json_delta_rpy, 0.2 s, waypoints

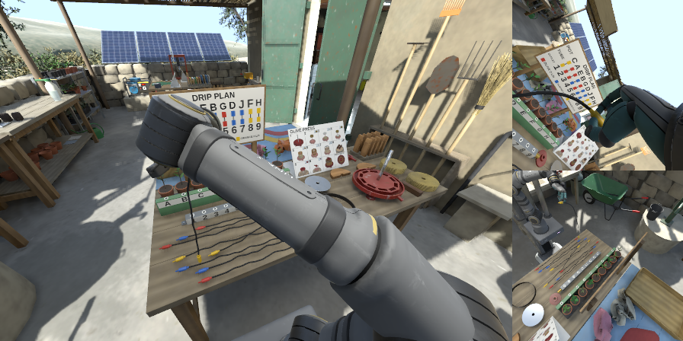R 410 81 1335, 46 -41 -79, 87 0 50, 3, tips 16 28 91, 15 48 91, 5 38 53. Base. Head -20 34. Camera 23 128 1513, 78 -28 -57, -34 -94 0

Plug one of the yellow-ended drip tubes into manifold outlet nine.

{"arm": {"position": {"x": -0.2, "y": -0.2, "z": 0.1}, "rotation": {"roll": -0.1, "pitch": 0.0, "yaw": 0.0}, "grip": 0.00, "thumb": {"thumb_x": 1.3, "thumb_y": 8.1, "thumb_z": -3.0}, "index": {"index_x": 1.1, "index_y": -6.6, "index_z": -3.5}, "middle": {"middle_x": 0.0, "middle_y": 0.0, "middle_z": 0.1}}, "base": {"forward": 7.9, "left": -25.6, "turn_left": 1.4}}
